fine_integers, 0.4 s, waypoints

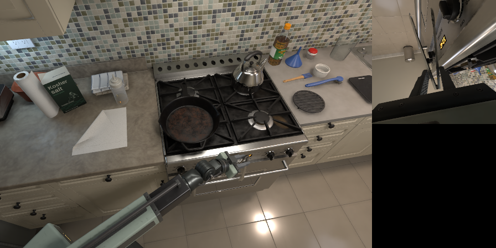R 853 -305 947, 78 -41 -47, 48 88 3, 29. Camera 325 -352 1857, 48 35 -80, 58 -82 -1
85265,-30523,94660,5306,19995,-2718,2945

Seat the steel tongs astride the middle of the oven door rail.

85217,-30580,85158,5272,19843,-2741,2830
